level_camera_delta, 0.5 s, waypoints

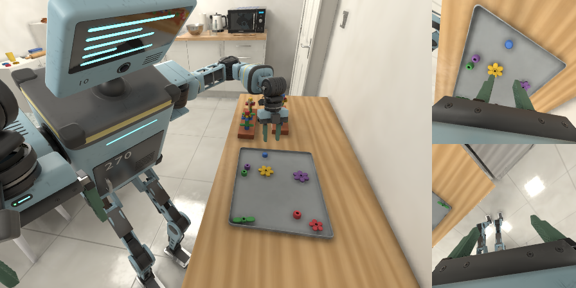R -239 284 171, 0 100 0, -64 0 -77, 110. L 205 510 738, 2 98 -20, 99 0 10, 40. Base. Camera 1429, -3 58 81, 100 5 0

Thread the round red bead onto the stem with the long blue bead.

R500500500 L528538311514483502500 B500500500
